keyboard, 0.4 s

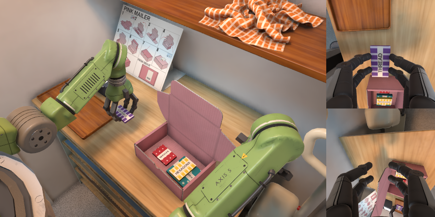R 225 589 388, 9 90 44, -68 37 -63, 36, tips 18 -26 147, 18 26 146, -18 26 147, -18 -26 147. L -155 673 645, -1 100 1, 72 0 69, 39, tips 18 26 146, 18 -29 146, -18 -28 146, -18 27 146. Base. Camera 1580, 0 71 70, 100 0 0

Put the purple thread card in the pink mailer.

L> d72 r10 s55 e1 x15
